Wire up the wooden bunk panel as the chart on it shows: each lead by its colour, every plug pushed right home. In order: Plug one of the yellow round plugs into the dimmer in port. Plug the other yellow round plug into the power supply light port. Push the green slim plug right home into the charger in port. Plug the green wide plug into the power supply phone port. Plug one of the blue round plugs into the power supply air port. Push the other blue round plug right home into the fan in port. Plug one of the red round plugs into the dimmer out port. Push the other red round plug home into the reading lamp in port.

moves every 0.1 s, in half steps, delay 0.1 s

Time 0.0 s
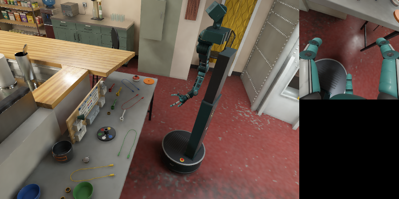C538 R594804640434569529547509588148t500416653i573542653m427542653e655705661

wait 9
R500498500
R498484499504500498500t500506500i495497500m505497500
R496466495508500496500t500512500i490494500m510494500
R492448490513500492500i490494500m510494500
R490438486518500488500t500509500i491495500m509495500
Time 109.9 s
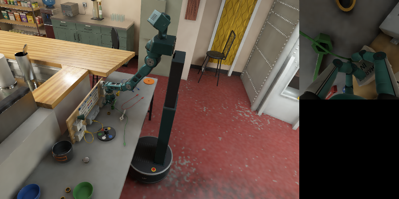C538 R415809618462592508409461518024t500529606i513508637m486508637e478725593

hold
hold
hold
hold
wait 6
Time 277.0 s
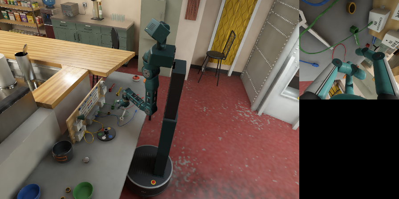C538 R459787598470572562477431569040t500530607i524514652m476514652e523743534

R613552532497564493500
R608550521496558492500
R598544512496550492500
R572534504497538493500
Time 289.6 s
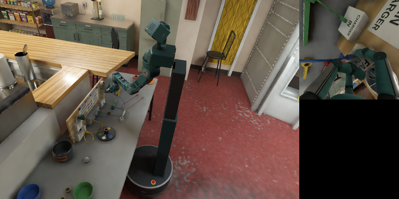C538 R415781636434573517428432513037t500529606i522513649m478513649e483727578

Ri501501502m499501502
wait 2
R504502501
R510502499497500501500
R518504498
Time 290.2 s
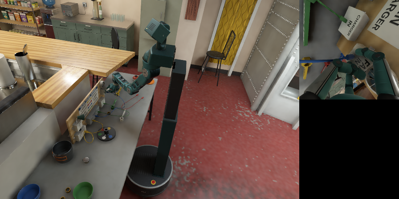C538 R415781636434573517428432513040t500530606i524514652m476514652e483727578

R522504495496498502500
R522504495496498502500
R516502498
hold
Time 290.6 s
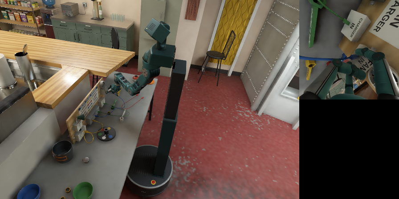C538 R420782635433573514429432515040t500530606i524514652m476514652e486728578

hold
R500500500
hold
Ri492495500m507496501
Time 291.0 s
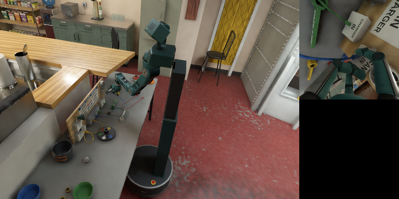C538 R420783635433573514429432515040t500530606i524514652m476514652e487729577

Ri488493497m513493496
Ri485491493m515491493
Ri485491492m515491492
Ri486492491m514492491
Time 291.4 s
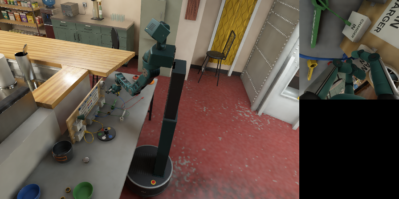C538 R421783635433573514429432515021t500530606i512507648m489506648e487729577

Ri486492490m513492490
Ri487492490m513492490
Rt500499498
hold
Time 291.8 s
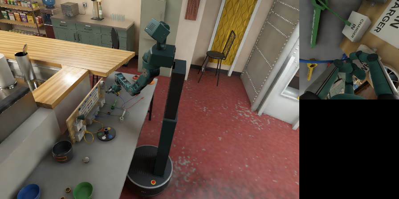C538 R420783635433573514429432515016t500529605i508505646m492505646e487729577

hold
R498500499
R496498499
R492498502
R488498504
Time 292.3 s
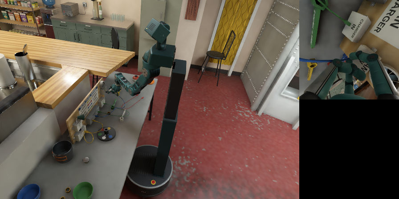C538 R420783635433573514428432515015t500529604i508505646m492505646e487729577

R483496503t500501502
R478496505
R475496505t500500499
R472496506
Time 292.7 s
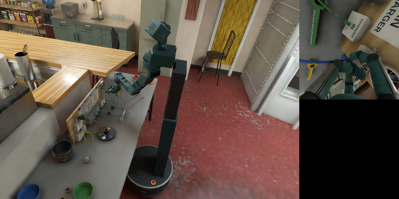C538 R420783635434574514428432515016t500530606i508505646m492505646e486728578

R473496504
R475494505
R474496507501498503500
hold
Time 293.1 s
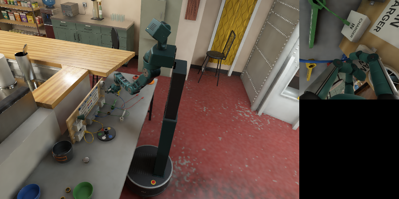C538 R419782635434574514428433516015t500529604i508505645m492505645e485727579

hold
R481496504
R486498503
R493498503
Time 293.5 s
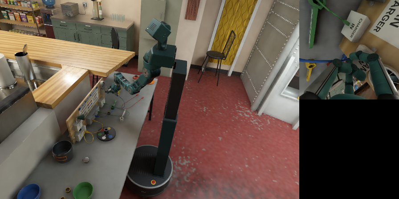C538 R419782635434574513428432515015t500529604i508505645m492505645e485727579

R497498501
R497500501
Rt500500499
hold
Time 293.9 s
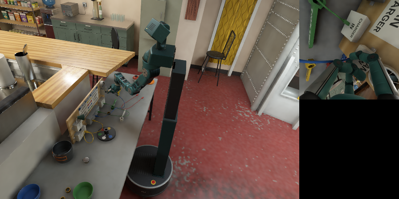C538 R419782635433573513428432515015t500529604i508505646m492505645e486728578

Rt500500501
Ri504502500m496502500
Ri507504499m493504499
Rt500500502
Ri507504499m493504499
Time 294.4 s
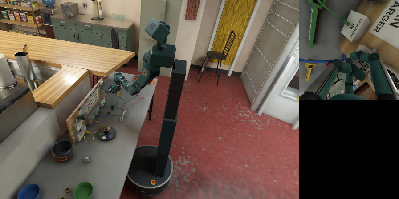C538 R419783635433573513428432515018t500529604i510506645m490506645e486728578

Ri507504498m493504498
Rt500500498i512507504m488507504
Rt500500497i507504505m494504505
Ri501501504m499500504
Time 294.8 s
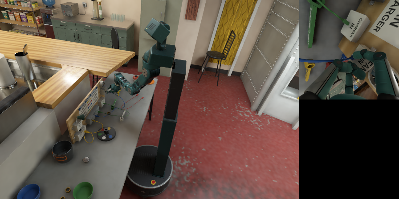C538 R418782635433573513429432515031t500529606i518511643m481511644e485728578

Ri499499503m502499503
Rt500500501i499500503m501500503
Rm499501503
Rt500500502i502501503m498501503
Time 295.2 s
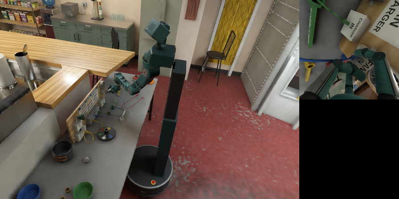C538 R418782635433573513428432515037t500529604i522513651m478513651e485728578

Rt500500502
R501498498t500500502
R506494499
R508488498
R519476496
R529466493
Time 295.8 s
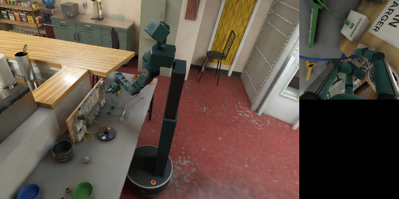C538 R419781635433573513428432515039t500529606i524514652m476514652e486728578

R536460493
R538458494
R533466493
R522478495
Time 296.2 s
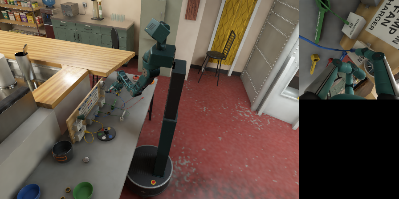C538 R426773634433573514428432515039t500529606i524514652m476514652e490731576

R511490498
hold
hold
hold
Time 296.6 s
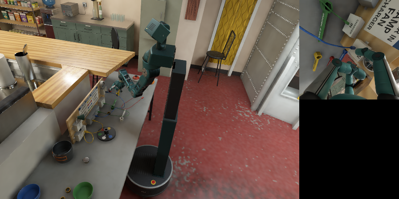C538 R429770633433573513429432515039t500529606i524514652m476514652e492732575

hold
hold
hold
R503490502503500502500
R509478504505502503500
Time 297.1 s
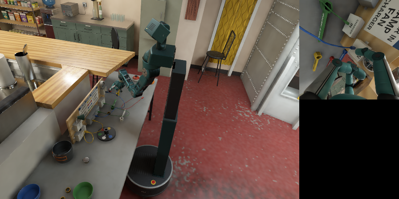C538 R429770633433573513428432515039t500529606i524514652m476514652e492732575

R521472512508510506500
R531476523510520507500
R549494535504538505500
R562510544497554501500
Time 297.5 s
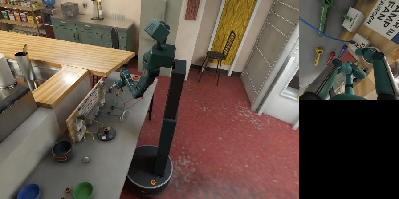C538 R433766636432570522432428516039t500529606i524514652m476514652e494733573

R573530548491566496500
R580542550489574495500
R585550549493578496500
R586550547499578497500
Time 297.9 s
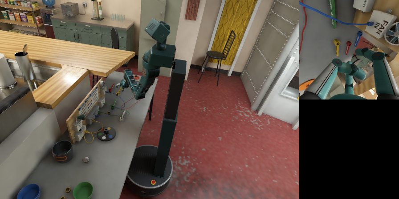C538 R448771646448572546445431547039t500529606i524514652m476514652e499735572

R588550541501576498500
R589550535503576499500
R593552530504576501500
R594554524504576501500
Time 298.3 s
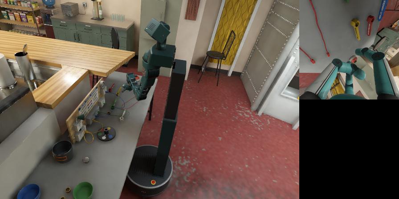C538 R467781656481573566478431569039t500529606i524514652m476514652e502736571

R597556516503576499500
R597556509503574499500
R590554502502568501500
R578550499501560503500
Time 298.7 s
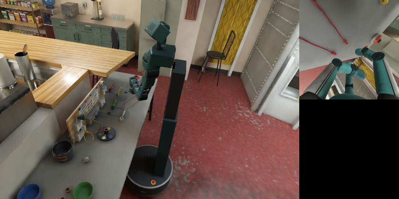C538 R489793660518571568516430569039t500529606i524514652m476514652e504737571

R558538495501544503500
R539524495502530501500
R519512496500514500500
hold
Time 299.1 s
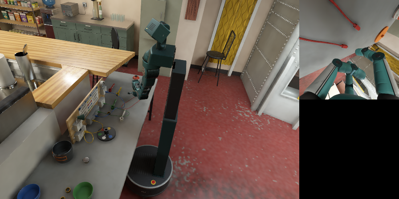C538 R502801659539571559539429559039t500529606i524514652m476514652e506736573

hold
hold
hold
hold
hold
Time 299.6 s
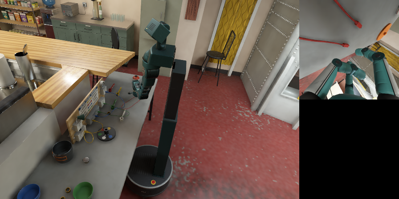C538 R503802659540571558540430559039t500529606i524514652m476514652e506736574

R502512504500502500500
R505528511
R508544517502502501500
R508550517502502501500
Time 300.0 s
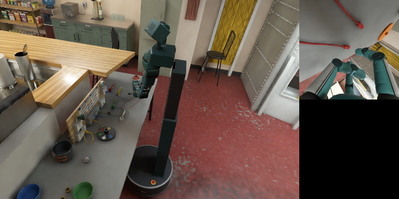C538 R503804660541571557541430558039t500529606i524514652m476514652e506735576

R506544513500502500500
R504534508
R504524505
R503514502
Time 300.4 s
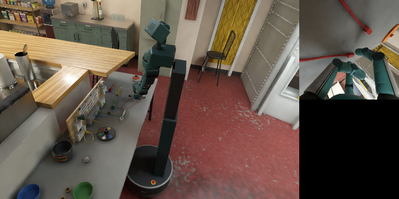C538 R505814663542571557541429557039t500529606i524514652m476514652e504731583

R502506501
hold
hold
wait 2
Ri493496501m507496501
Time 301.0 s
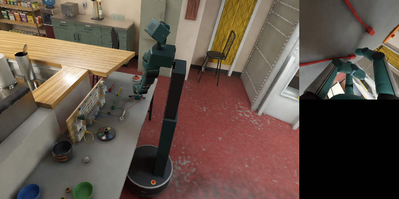C538 R505816663541571557541429557039t500529606i524514652m476514652e504730585

Ri485491493m515491493
Ri485491493m515491493
Ri485492492m515491492
Ri486492491m514492491
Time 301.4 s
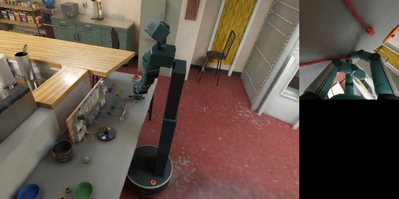C538 R505816663541571557541429557022t500529606i512507648m488507648e504730585

Ri486492491m514492491
hold
Rt500500499
Rt500500497
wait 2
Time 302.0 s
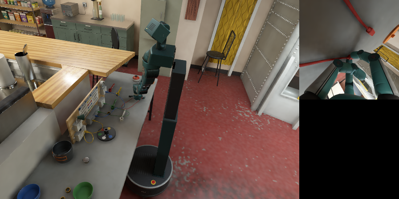C538 R505816663541571557541429557020t500529605i512507648m489507648e504730585

R500494500
R499488502
R499474502501500498500
R499456502502500497500
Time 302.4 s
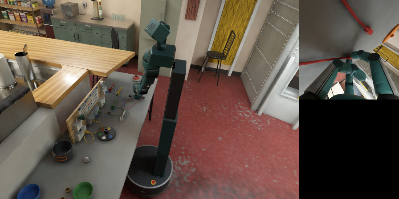C538 R505814663541571557541429557020t500529603i512507648m489507648e504730584

R498434506504496491500
R499418512507494483500
R499404516512490474500
R500396519514490468500
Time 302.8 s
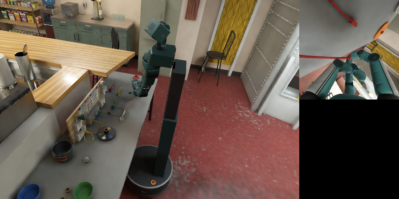C538 R505799665545565561534424556020t500529603i512507648m489507648e504733579

R500388519516492465500
R498384518519494464500
R498382513521496468500
R497380512522498471500
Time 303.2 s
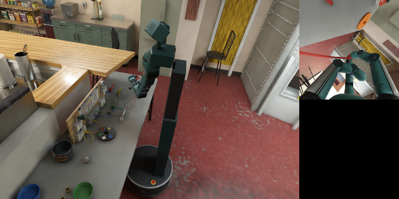C538 R505775669554545571511413548020t500529603i512507648m489507648e502734576

R498378511523500472500
R496376509524502475500
R496378507524502478500
R495378504523502479500
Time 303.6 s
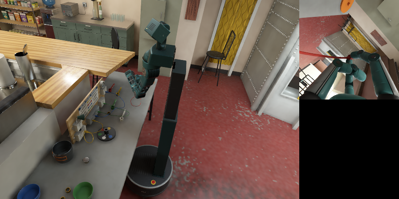C538 R505752671559526576496406535020t500529603i512507648m489507648e499734575

R493376503524504482500
R493376503524504485500
R492378502524504485500
R490378501523502487500
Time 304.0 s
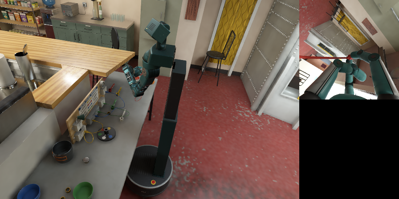C538 R504723672563503578483403517020t500529603i512507648m489507648e495732577

R488376499524502489500
R486376496524502489500
R484376495524502489500
R484378492523500491500
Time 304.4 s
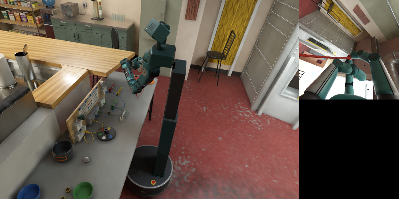C538 R501697671563486576476403502020t500529603i512507648m489507648e490727582

R482378488522500493500
R481378485522498493500
R479378481522498493500
R479380477520498494500
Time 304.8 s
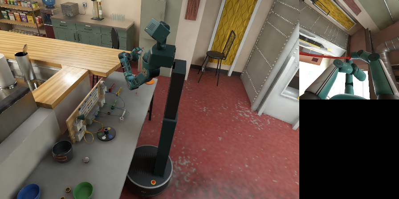C538 R497671668562471573471405487020t500529603i512507648m489507648e483721587

R478382471519498496500
R478384468518498495500
R478386464518498495500
R480392461518498495500
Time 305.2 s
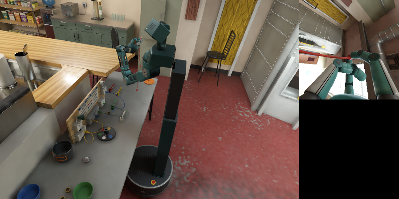C538 R493649663560461570469408475020t500529603i512507648m489507648e475711592

R486402460517498497500
R489414462514498497500
R493438471510500499500
R496460481507500500500
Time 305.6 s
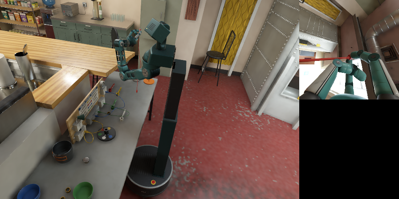C538 R490626654557451566467413464020t500529603i512507648m489507648e466702594

R497480491
hold
hold
hold
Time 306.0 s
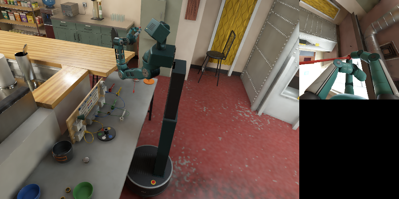C538 R489622652557450565467413462020t500529603i512507648m489507648e464699594

R499500497
R490500486503498502500
R478498468507492504500
R458494441511486509500
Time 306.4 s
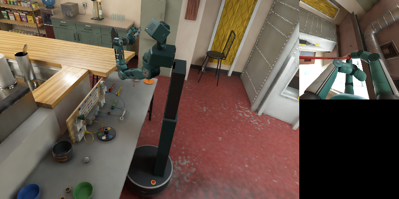C538 R488622651557450565468414461020t500529603i512507648m489507648e463699593

R441492415514482514500
R432494395517478518500
R432496385516474520500
R436498383516472520500
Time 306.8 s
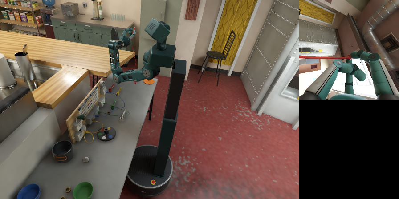C538 R476621633553449568484416449020t500529603i512507648m489507648e454700581

R440500384514470519500
R446504385511468519500
R449506385508466517500
R453506383506464516500
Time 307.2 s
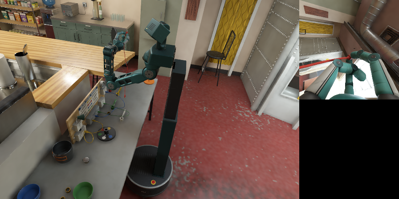C538 R463622609544450575508420441020t500529603i512507648m489507648e445702557

R454506381507462514500
R457508383506460513500
R462508384504458512500
R467508383503456509500
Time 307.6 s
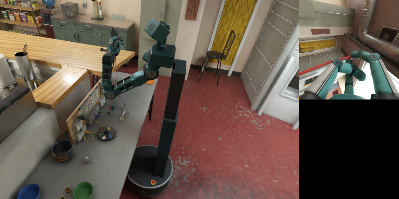C538 R453623584526451583533424444020t500529603i512507648m489507648e445704530

R472508383503454507500
R475508383504452505500
R478506380505450503500
R479506379504450501500
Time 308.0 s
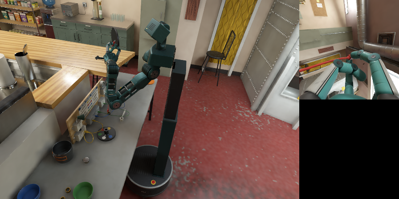C538 R447625563503450587551426456020t500529603i512507648m489507648e455707505

R482506378504448501500
R486508376506448499500
R490508374508446498500
R493510373509446497500
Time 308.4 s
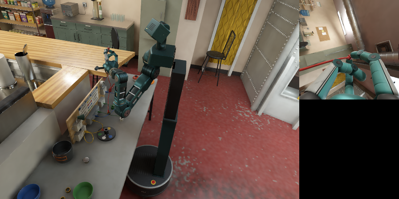C538 R442626533467447578565428478020t500529603i512507648m489507648e472710488

R496510372511444495500
R498510372512444493500
R503512372513444494500
R507512373515444495500
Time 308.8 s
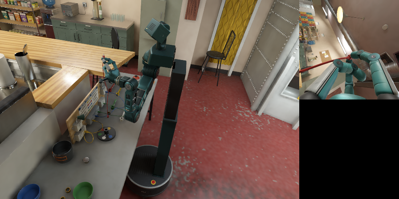C538 R441629505438444555567426500020t500529603i512507648m489507648e489713480

R512514376515444495500
R516514378516446494500
R517516380518446495500
R519516383519448496500
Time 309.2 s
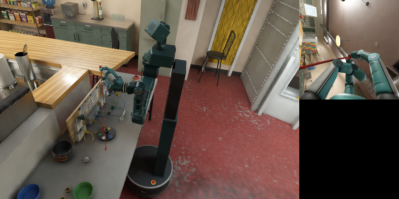C538 R443631478421442521561423517020t500529603i512507648m489507648e501716479

R521516389519452496500
R522516397518456498500
R521516406517458497500
R523516414516462498500
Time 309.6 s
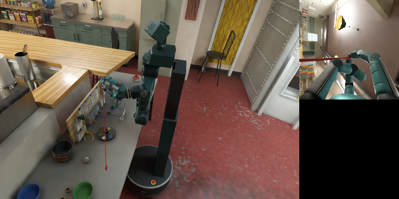C538 R448635454418444486552418526020t500529603i512507648m489507648e506718479

R524516420516464498500
R526520424517466499500
R526522431516468498500
R522534445514476497500
